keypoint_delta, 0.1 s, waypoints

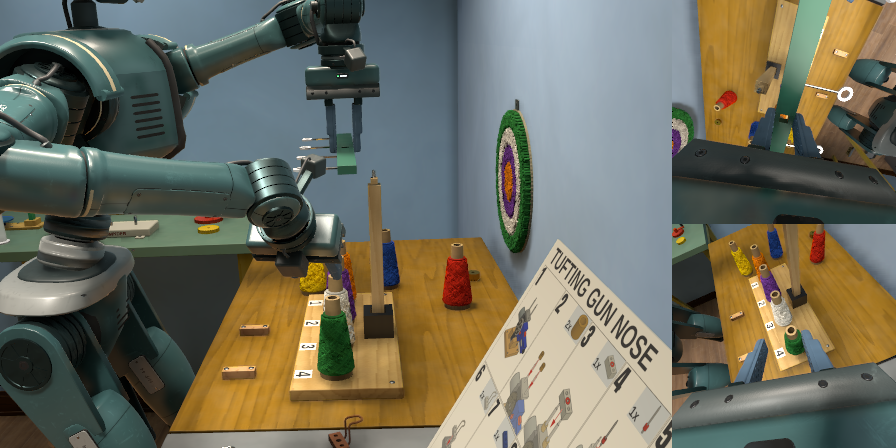R -43 301 905, 18 67 72, 97 0 -24, 48. L 6 164 1103, 0 100 1, -100 0 0, 25. Base. Camera 494, -1 26 97, 100 5 0

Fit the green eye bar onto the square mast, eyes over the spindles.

R501499500496501500496501502 L496508484525500501475500499 B500500500
